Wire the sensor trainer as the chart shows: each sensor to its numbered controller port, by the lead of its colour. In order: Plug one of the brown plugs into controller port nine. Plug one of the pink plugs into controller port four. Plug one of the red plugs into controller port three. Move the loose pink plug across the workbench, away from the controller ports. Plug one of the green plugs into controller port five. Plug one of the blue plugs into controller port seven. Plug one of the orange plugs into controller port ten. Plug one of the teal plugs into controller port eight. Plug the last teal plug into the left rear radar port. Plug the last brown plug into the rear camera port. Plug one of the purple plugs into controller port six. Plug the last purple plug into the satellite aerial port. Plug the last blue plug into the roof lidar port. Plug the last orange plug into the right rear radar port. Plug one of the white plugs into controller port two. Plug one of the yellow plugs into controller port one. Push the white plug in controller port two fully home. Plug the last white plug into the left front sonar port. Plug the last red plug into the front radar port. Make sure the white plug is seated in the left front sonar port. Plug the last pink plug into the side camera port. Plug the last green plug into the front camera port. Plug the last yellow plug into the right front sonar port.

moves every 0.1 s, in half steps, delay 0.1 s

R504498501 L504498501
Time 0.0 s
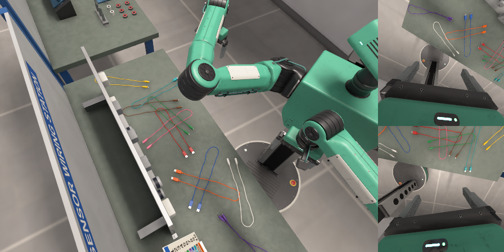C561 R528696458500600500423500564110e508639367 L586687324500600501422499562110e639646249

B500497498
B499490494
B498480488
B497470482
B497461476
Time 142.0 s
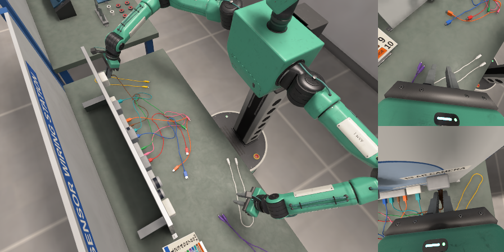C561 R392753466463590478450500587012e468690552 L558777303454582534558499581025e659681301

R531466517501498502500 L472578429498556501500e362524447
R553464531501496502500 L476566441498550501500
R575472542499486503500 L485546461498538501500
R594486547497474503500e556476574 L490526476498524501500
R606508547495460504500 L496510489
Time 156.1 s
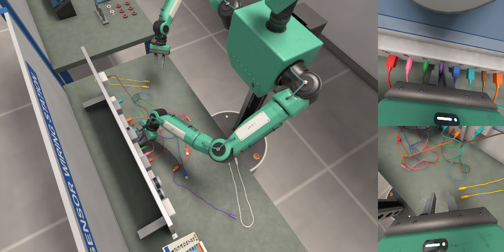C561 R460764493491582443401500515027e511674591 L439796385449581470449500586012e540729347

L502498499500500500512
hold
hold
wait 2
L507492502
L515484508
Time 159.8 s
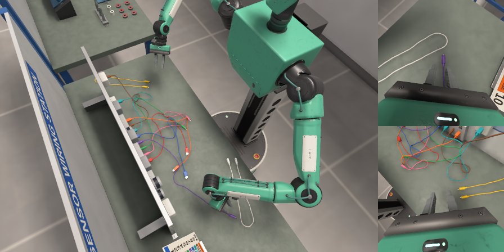C561 R461764492491582443401500515027e511674591 L554794299548582468444500417024e619731306

hold
hold
hold
L506500494500496500500
L511500488500490500500
L517502482500486500500
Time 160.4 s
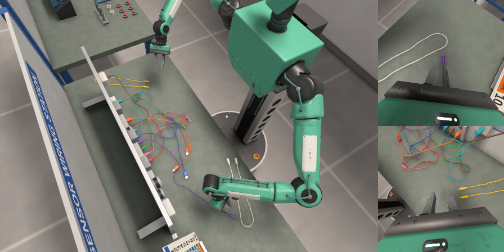C561 R461764492491582443401500515027e511674591 L555794298549582469446500416024e619731306

L520502478500484500500
L516502480500486500500
L512500485501490502500
L508500493500494500500
hold
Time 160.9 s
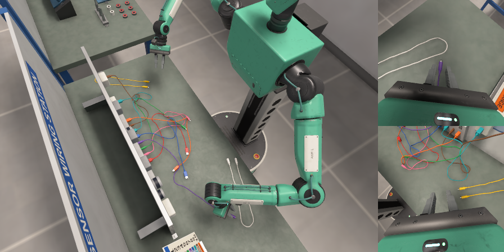C561 R461764492491582443401500515027e511674591 L559795293552582475457500410024e621730306

hold
hold
L502498499
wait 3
L504512501
L508528499501498502500
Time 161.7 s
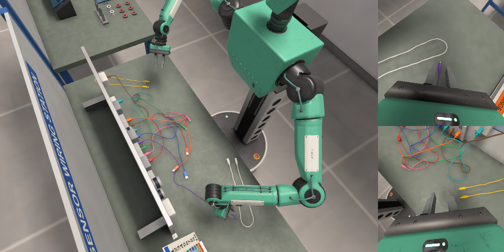C561 R461764492491582443401500515027e511674591 L559797293552582475457500410024e621731306

L509540497
L509542497e496508506
L508534499500500500500
L506520498
L504508499
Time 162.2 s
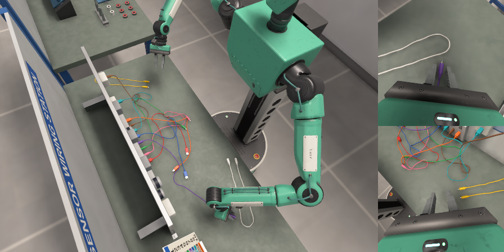C561 R461764492491582443401500515027e511674590 L561805292552582476458500409024e621733307

hold
hold
L502500499500500500476
hold
hold
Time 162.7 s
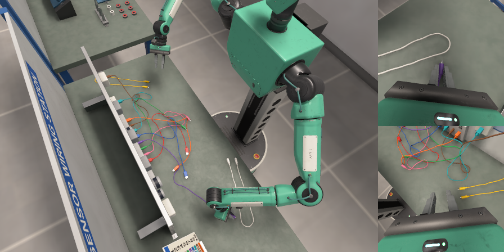C561 R461764492491582443401500515027e511674590 L561806292552582476458500409011e621733307

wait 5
L501490502
L497478503
L491462509500504500500
L482446516500508500500
L470430529500516500500
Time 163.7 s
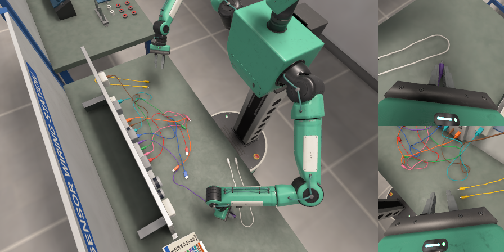C561 R461764492491582443401500515027e511674590 L559798294551582474455500411011e621731306

L458420544500526500500e471476482
L446414558500536500500e451448468
L441412564500540500500e434424461
L440412566499542498500e424412462
L441414568501544497500e417416473
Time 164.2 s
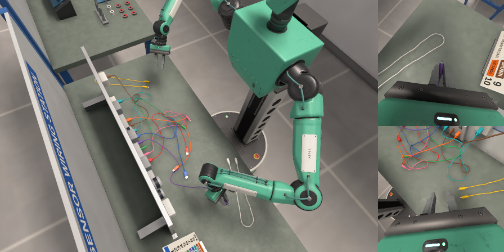C561 R461764492491582443401500515027e511674591 L545777307541582460431499428011e607716298

L439418571502544499500e415424484
L437424576500544500500e410432494
L437432582500544500500e405440505
L434442587500544500500e401444514
L434452594500546500500e393434525
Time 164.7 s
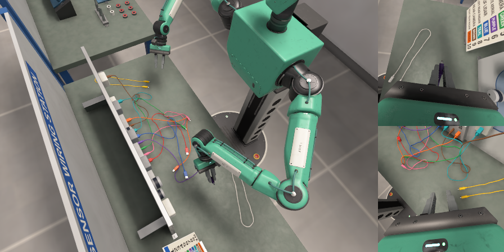C561 R461764493491582443401500515027e511674591 L527757328521582446407500463011e582698298

L434456598502546499500e384406537
L434458598502546499500e385386547
L434458598500544500500e393388559
L436458597500544500500e411422561
L436458597502546499500e424454563
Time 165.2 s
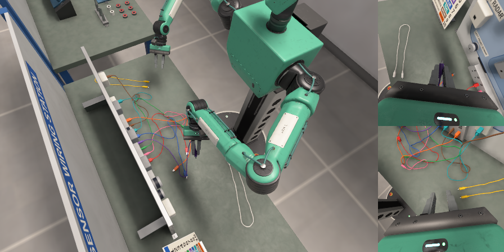C561 R460764493491582443401500515027e511674591 L506744358495581442400500510011e553672312

L433460596502546499500e434472560
L433460596501546502500e440478560
L431466597501544502500e443478563
Re502508499 L431472595501542502500e449482561
L427488592501540502500e451496563
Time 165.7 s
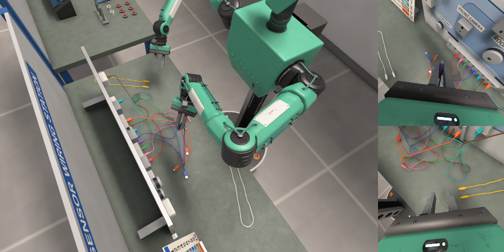C561 R461764493491582443401500515027e511674591 L487735385472582450413501550011e536665330

L422506587501536502500e453504566
L417522580501530502500
L414534577503528501500
L412540578503526501500
L412542578501526502500
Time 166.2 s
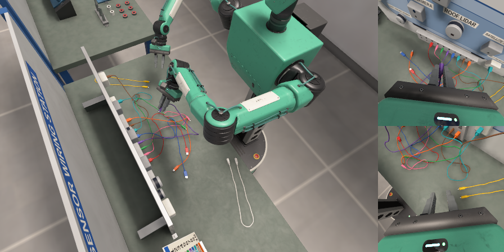C561 R460764493491582443401500515027e511675591 L463741408459582460431500573011e524670349

L414544577501526502500
L415542573501524502500
L417538555501522502500
L424532536501518502500
L431526508501510502500e492524540
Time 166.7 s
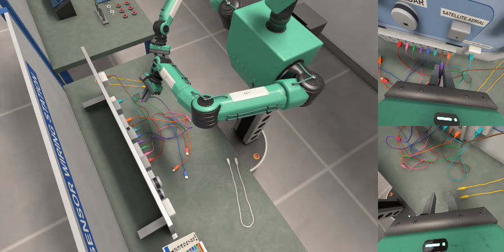C561 R460764493491582443401500515027e511675591 L442752425452582469447501585011e517681368

L439520487501504502500e494518532
L451512479
L463506477
L479502482
L490500489
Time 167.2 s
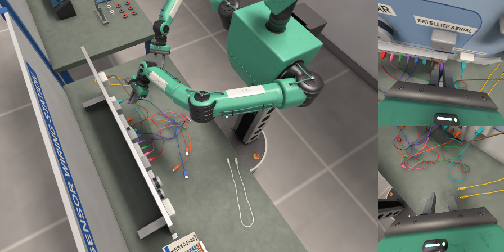C561 R461764493491582443401500515027e512675591 L427756422450582471450501587011e516685373

hold
hold
hold
hold
hold
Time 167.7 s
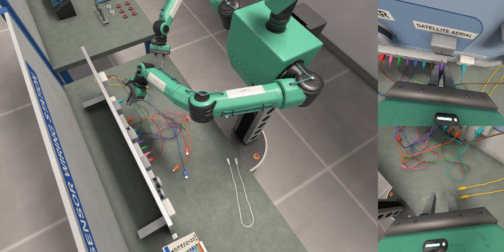C561 R461764493491582443401500515027e512675591 L426756422450582471450500586011e516685373

hold
hold
L505498496
hold
hold
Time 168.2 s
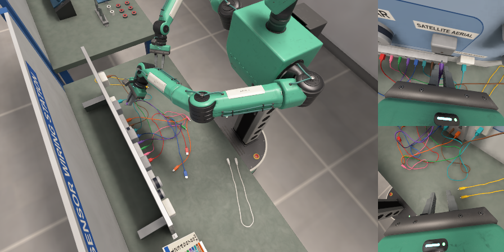C561 R461764493491582443401500515027e512675591 L426756421450582471450500586011e516685372

hold
hold
hold
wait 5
L496496493
L488496489
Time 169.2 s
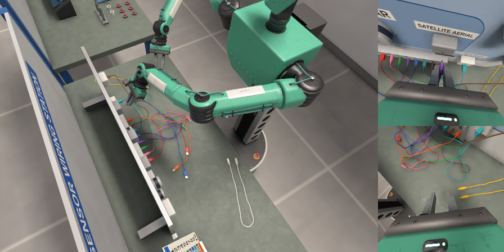C561 R461764493491582443401500515027e512675591 L425756420450582471450500586011e516685372

L485496486
L485496486501502502500
L486496490
L489498491
L494498496500500500500
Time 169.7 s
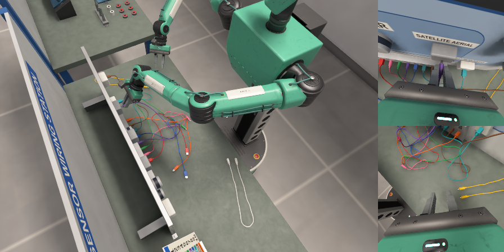C561 R461764493491582443401500515027e512675591 L421756418450582471450500587011e516686373

hold
hold
hold
hold
L492498494
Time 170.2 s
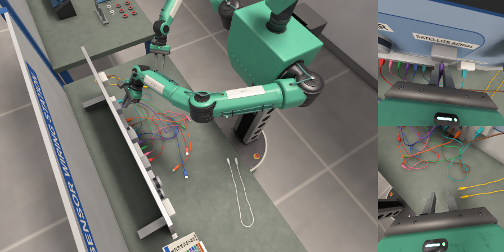C561 R461764493491582443401500515027e512675591 L421756418451582471450501587011e516686374

L487496492
L484496489e497500511
L481496487e497498511
L484498489
hold
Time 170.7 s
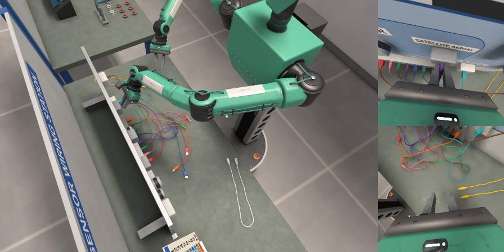C561 R461764493491582443401500515027e511675591 L420756417452583471450501587011e516686375

hold
hold
hold
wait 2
L497498499
L505498503
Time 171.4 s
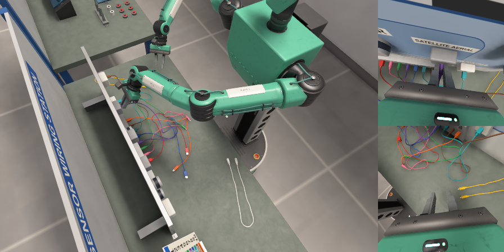C561 R461764493491582443401500515027e511675591 L420756417451582471450501586011e516686375

L508498504
hold
hold
L504498501
L503498501502500499513
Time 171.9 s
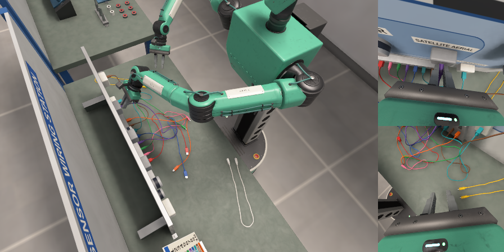C561 R460764493491582443401500515027e512675591 L420756417450581471450500587011e516686374

hold
L502496499
hold
R503498497
R508500485500498500500 L509490501
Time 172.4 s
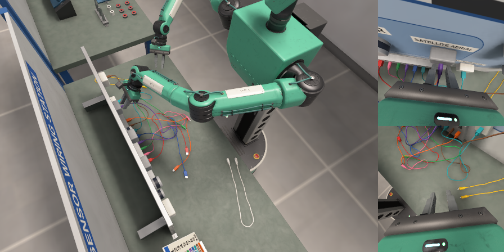C561 R461764493491582443401500515027e511675591 L420756417450582471450500587024e516686374

R511502469502496499500 L517482507
R516504442502494499500 L534472514
R525508416502492499500 L553466518500502500500
R533510396504490501500 L573468509500504500500e508464460
R537512382506488500500 L588474492500506500500
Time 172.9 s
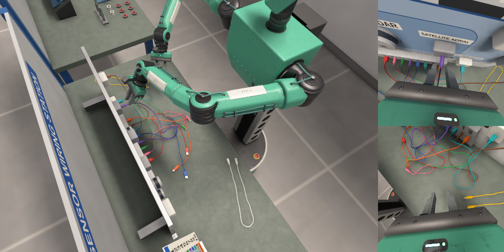C561 R466767471496584445400500507027e498682583 L433748420449581472452500588024e517680367

R537512376506488500500 L596486466500508500500
R537512376504488501500 L599500444499510498500e534486406
R537512378504488501500 L600508427499512498500e546484398
R537512378504488501500e419554390 L600512420499514498500e553486394
R536512380504488501500e426544379 L601514418499514498500e562492395
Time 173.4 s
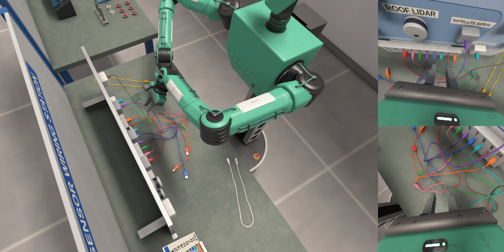C561 R474771441502586449400500497027e473698557 L456749405447581477461500592024e528674340

R535512379504488501500e436540372 L599512416500514500500e568490399
R538514380504488501500e447542368 L601516418499514498500e577496403
R535512379505488503500 L601514418499514498503e588496405
R535512379505488503500 L599514418499514498500e595494411
R538512380504488501500 L599512418502514499500e606496418
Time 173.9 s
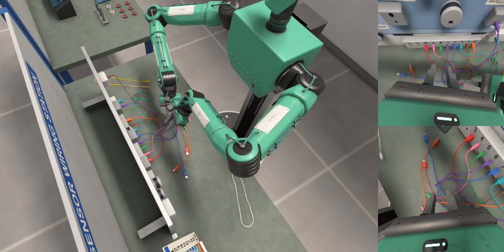C561 R483775407507589454401500485027e459708521 L483753383444582485474500597027e551672314

R536516380504488501500 L599512418500514500500e617496421
R535522383503490501500 L599514418500514500500e630500427
R535526383503492501500 L598512421499514498500e637500437
R534534387503494501500 L598512421499514498500
R533542390501494502500 L596512421500514500500e673524457
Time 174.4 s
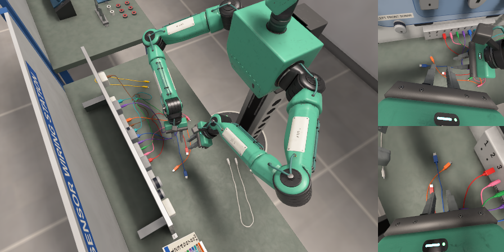C561 R493783371511590459403501475027e461715484 L512756358443582494489500599027e588672294

R532546392 L596512421500514500500e695540471
R529544404501498502500 L596512421500514500500e702538492
R524538420501498502500 L594512422500516500500e695524517
R515526444 L593512425500520500500e687516537
R506514468 L590508423498524501500
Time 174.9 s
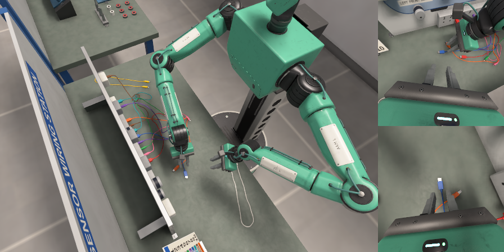C561 R499793349511591460404500473027e472721459 L536760338443582503504499600027e642680295

R503508489498500501500 L584510430498526501500
L576508437498528501500
L573508440498528501500e584500548
L571510440497528499500
L558508453499524498500
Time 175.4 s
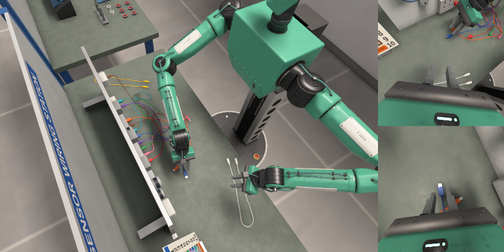C561 R499794347511591459404500473027e473722457 L558763319445582516529500596027e673680310

L539504470500518500500
L522500484498510501500
hold
L503498501
hold
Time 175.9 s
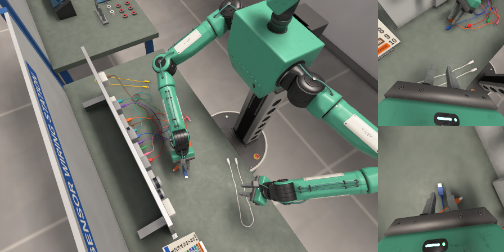C561 R499794347511591459404500473027e473722457 L563764314447582521537500593027e677680313

hold
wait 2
L498498507
R499496503
hold
hold
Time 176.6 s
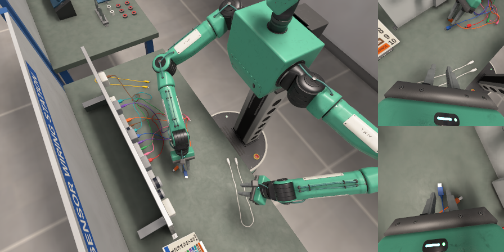C561 R499794347511591459404500473027e473722457 L563764315447582521537500593027e677680312

R503512501
R504528499
R504538494500502500500
R506542494
R505534496
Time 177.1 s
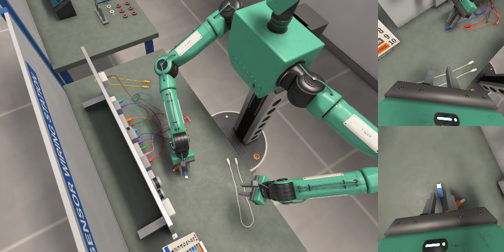C561 R500802346511591460404500474027e477726456 L563764315447582521537500593027e677680312

R501520497
R502508499 L499498504
hold
hold
R501498502500500500473
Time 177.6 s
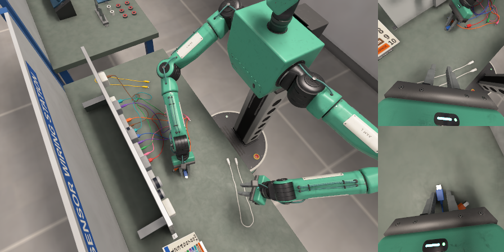C561 R500805345511591459403500474027e478728455 L563764315447582521537500593027e676680312

hold
hold
hold
hold
hold
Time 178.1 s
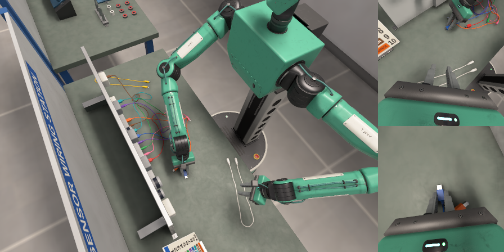C561 R500805345511591460403500474016e478728455 L563764315447582521537500593027e676680312

hold
hold
hold
hold
hold
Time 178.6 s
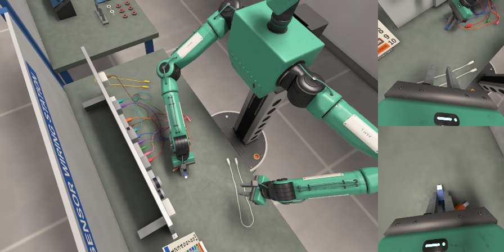C561 R500805345511591460403500474016e478728455 L563764315447582521537500593027e676680312

hold
hold
hold
hold
hold
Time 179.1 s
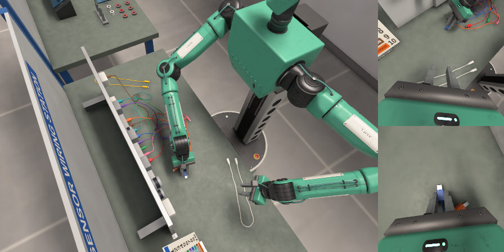C561 R500805345511591460403500474016e478728455 L563764315447582521537500593027e676680312

hold
hold
hold
hold
R499488504
R500478506
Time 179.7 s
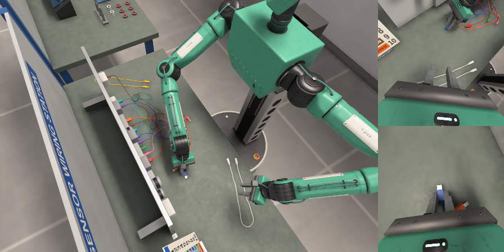C561 R500804346511591460403500474016e478727455 L563764315447582521537500593027e676680312

R498460513500504500500
R499442523500508500500e473472520
R501422534500514500500e463464529
R504406543500522500500e461462536
R501398554499532498500e461462542
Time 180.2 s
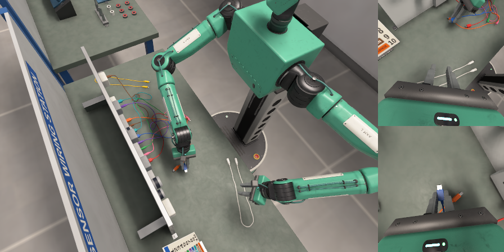C561 R500784354505591458401500488016e470720462 L563764315447582521537500593027e676680312

R498396562499540498500
R484404566500548500500
R470412573500556500500
R453422579500562500500
R441430583500566500500e478476554
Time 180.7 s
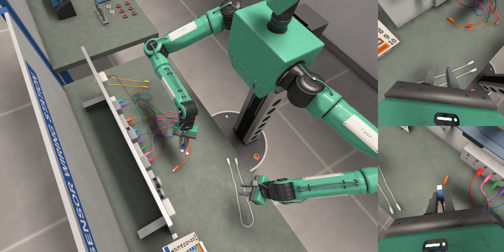C561 R494762371486590459405500532016e461712477 L563764315447582521537500593027e676680312

R431438582500568500500e481476551
R423446578500566500500e484478547
R415466566500560500500
R407484550501552502500
R402502529503540501500
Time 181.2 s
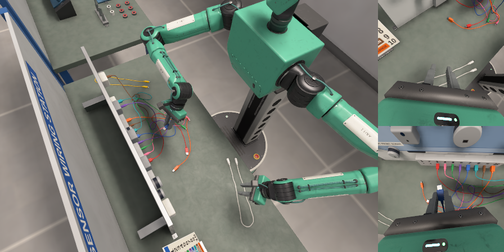C561 R472750389465590472438500579016e457708490 L563764315447582521537500593027e676680312

R404514509500528500500
R417518492500516500500
R433516482501508502500e500496487
R449510479e499494485
R462504481e500496487
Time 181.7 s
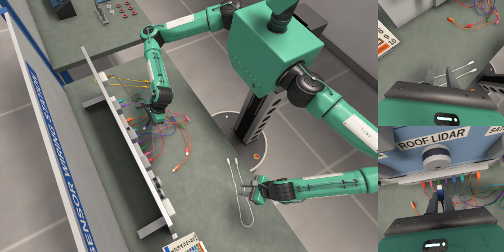C561 R451754387462590479451499587016e457707490 L563764315447582521537500593027e676680312

R477500487
R488498496
R496498499
hold
hold
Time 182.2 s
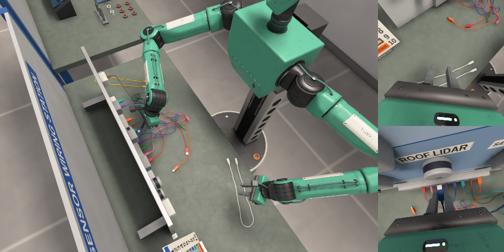C561 R447755385461590479450499587016e457707489 L563764315447582521537500593027e676680312

hold
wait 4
R492498501
R482498497
R479498494
R481498494
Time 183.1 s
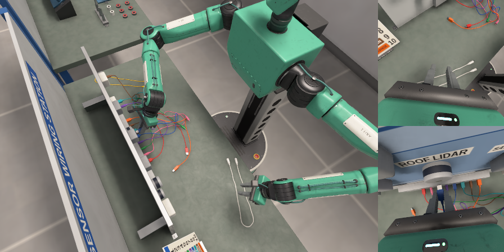C561 R444755383462590479450499587016e457707488 L563764315447582521537500593027e676680312

R483498493
R488498496498500501500
R492500496
hold
hold
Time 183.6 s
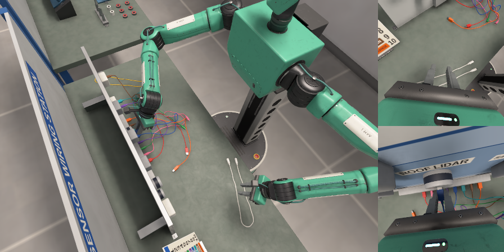C561 R442755382462590478451500587016e458707487 L563764315447582521537500593027e676680312

hold
R488500496
R480500492
R477500489
R480500490
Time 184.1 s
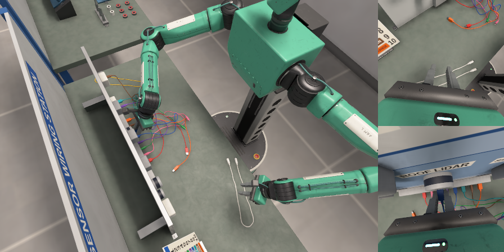C561 R440755382463590479451500587016e458707485 L563764315446582521537500593027e676680312

R480500492
R480500492
hold
hold
hold
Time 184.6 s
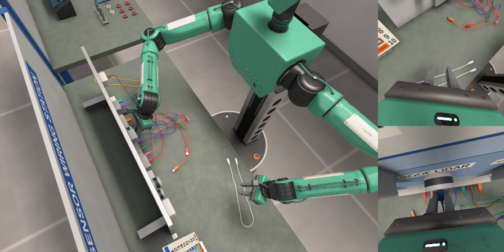C561 R440755382463591480450499587016e458707485 L563764315446582521537500593027e676680312

R491500497
R499500503
R501500504
hold
hold
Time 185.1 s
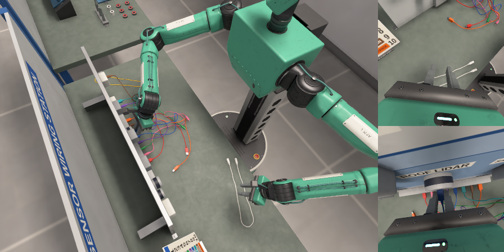C561 R440755382462590478450500587016e458707486 L563764315447582521537500593027e676680312

hold
hold
R498500501500500500512
hold
hold
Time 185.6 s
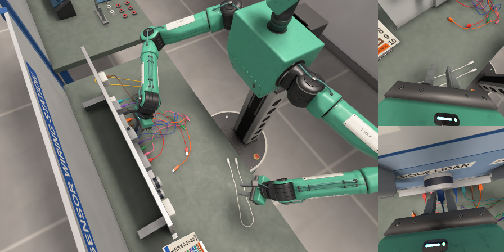C561 R440755382462590478450500587028e458707486 L563764315447582521537500593027e676680312

hold
R503496503
R506490506
R511482509e496488501
R527472516e494484508
